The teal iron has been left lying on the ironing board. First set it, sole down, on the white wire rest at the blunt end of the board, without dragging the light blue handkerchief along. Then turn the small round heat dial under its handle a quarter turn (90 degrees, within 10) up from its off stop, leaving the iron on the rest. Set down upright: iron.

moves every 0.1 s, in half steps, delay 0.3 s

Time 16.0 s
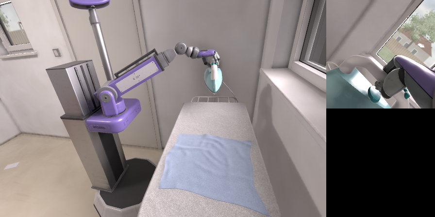C526 R569559487550587496587450494006t515536620i520561622m504551621r487552619l473556607e497539485

hold
hold
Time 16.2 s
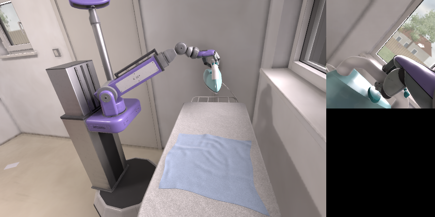C526 R569559487550587496587450494006t514534621i524558622m504551621r487552619l474557607e497539485

Ri500479492l502497499
hold
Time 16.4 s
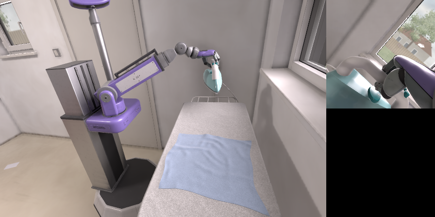C526 R569559487550587496587450494006t514534621i520559622m504551621r487552619l474557607e497539485

Ri501477491
Ri503476491l502499500
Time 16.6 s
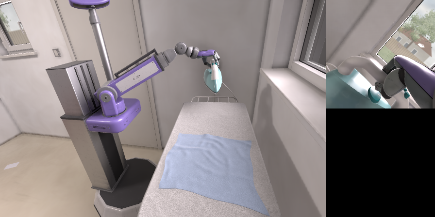C526 R569559487550587496587450494006t514535620i518560622m504551621r487552619l473556607e497539485

hold
Ri499480493l501497499
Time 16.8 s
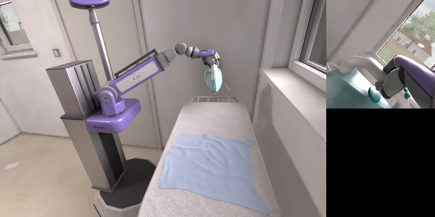C526 R569559487550587496587450494005t513535620i519559622m504551622r487552619l474556607e497539485

Ri500478492l501495499
hold
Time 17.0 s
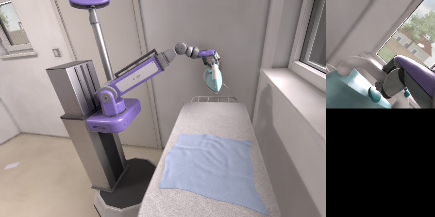C526 R569559487550587496587450494005t513535620i520559622m504551622r487553619l475558607e497539485

R496490499499498502500t504537480i495484494l500497499
Rt505538479i493489496l500495499
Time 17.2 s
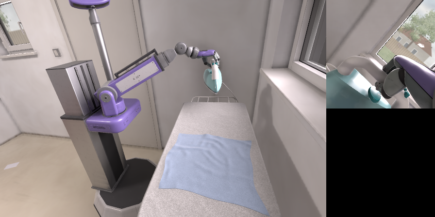C526 R569559487550587496587450494006t514535620i525558622m504551622r487553619l475558607e497539485

Ri494487495r501495498
Rt505537480i497482493l501498499
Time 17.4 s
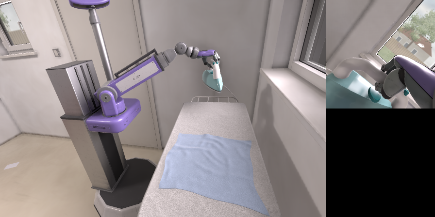C526 R569559487549587496587450494005t514534621i527557622m504551621r487553619l475559608e497539485

Ri497478492l501497499
hold
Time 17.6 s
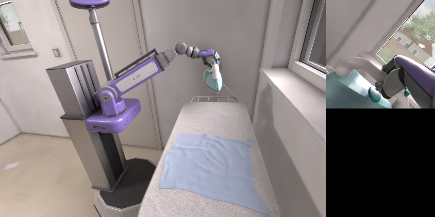C526 R569559487549587496587451495005t514535620i523560622m504551622r487553619l474558607e497539485

Rt504535481i497480492l501499500
hold
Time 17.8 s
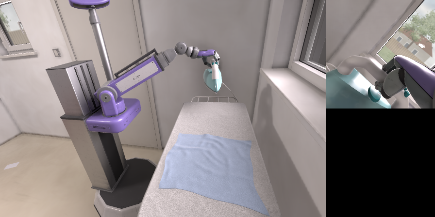C526 R569559488549587496587451494005t515536620i523559622m504551622r487552619l474558607e497539485

hold
Ri496481493l501497499
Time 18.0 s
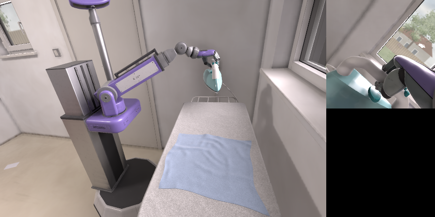C526 R569559487549587496587451495005t515536620i524559622m504551622r487552619l474558607e497539485

hold
hold
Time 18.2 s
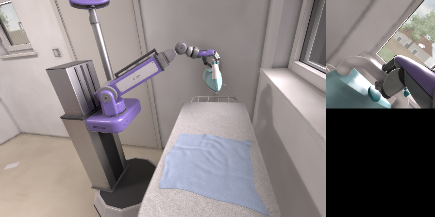C526 R569559487549587496587451495004t515536620i524558622m504551622r487552619l475559607e497539485

Ri497479492r501496498l501499500
hold
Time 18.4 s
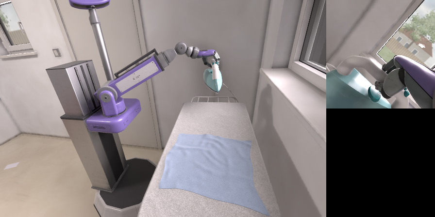C526 R569559488549587496587451495005t515536620i523560622m504551622r487552619l475558607e497539485

hold
hold
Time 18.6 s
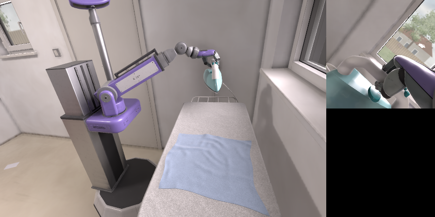C526 R569559488549587496587451495005t515536620i523560622m504551622r487552619l475558607e497539485

R498494513499498502500t504535482l501497499
R503498530499496502500
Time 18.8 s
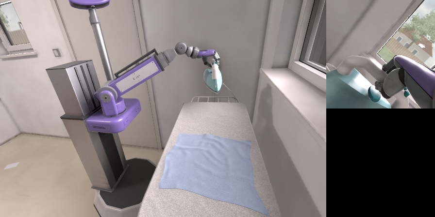C526 R569559488549587496587451495005t515536620i523559622m504551622r488552618l475558607e497539485

R507502552499492502500
R511504567499488502500l501499500
R514506587499484502500
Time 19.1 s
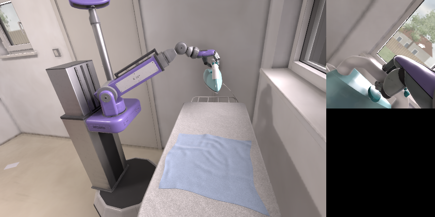C526 R570560489549587496587451495005t515536620i523559622m504551622r488552618l475558607e498539487

R518512599499480502500
R516516598499474502500
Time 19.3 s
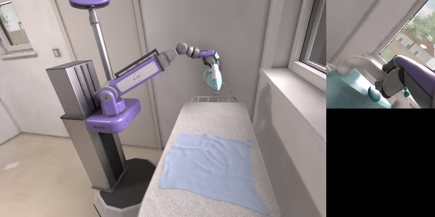C526 R571561495549587497587451498005t515536620i523559622m504551622r488552618l475558607e499540491

R512518583499468502500i497479492l501497499
R502518548500462500500
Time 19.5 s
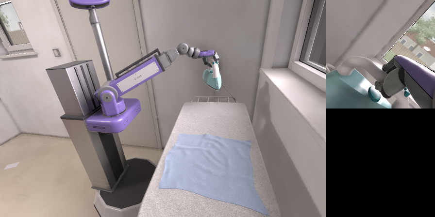C526 R573563505548587500587452503005t515536620i523559622m504551622r488552618l475558607e502541497

R494514515500460500500
R487510488502460501500t504534482l501499500
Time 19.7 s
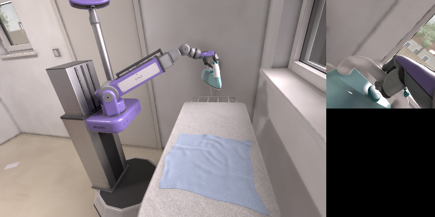C526 R575565515548588504587452512005t515536620i523559622m504551622r488552618l475558607e505543501

R483510476502460501500
R482510470500460500500
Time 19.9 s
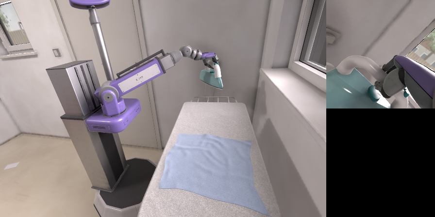C526 R576568520547588510584452524005t515536620i523559622m504551622r488552618l475558607e506546498

R483508468500460500500
R483508468502460501500l501497499
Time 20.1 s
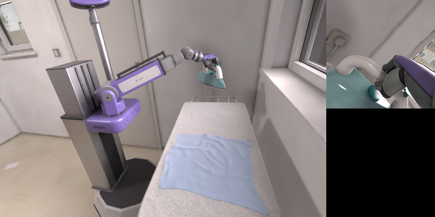C526 R575571519545588516581452535005t515536620i523559622m504552622r488552618l475558607e507547492

R483508468502460501500
R484508471500462500500
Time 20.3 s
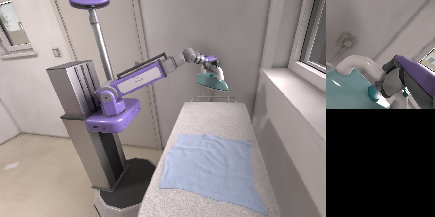C526 R574572517543588521576452543005t515536620i523559622m504552622r488552618l475558607e508548489

R484510471500462500500l501499500
R484508471502462501500
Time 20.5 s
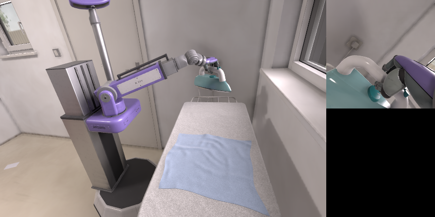C526 R572574514539588528568452555005t515536620i523559622m504551622r488552618l475558607e512550479

R485504472502464501500
R486504475500468500500
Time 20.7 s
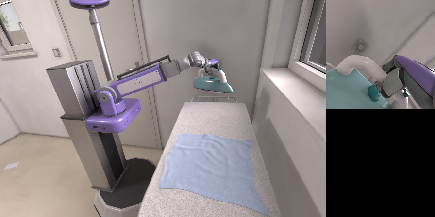C526 R571576512535588533560452564005t516536620i523559622m504551622r488552618l475558607e515552474

R486504478500472500500l501497499
R488502479500474500500
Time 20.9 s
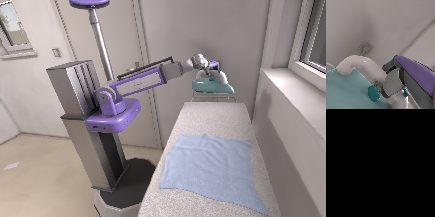C526 R569578509530587538551451571005t516536620i523559622m504552622r488552618l475558607e519553469

R488500482499476502500
R491498486499482502500i497478491l501499500
